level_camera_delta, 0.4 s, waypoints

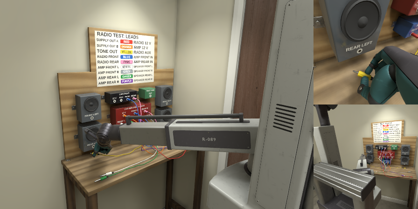R -312 526 989, -47 88 2, 16 7 98, 0, tips 18 37 105, 19 56 102, 7 31 70, -8 28 64, -17 31 56. Base. Camera 1419, 1 24 97, 100 -2 0

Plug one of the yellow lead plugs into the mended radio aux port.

R527445520503513497500t501515490i503487492m500500499r500501498l500500501 B500500500
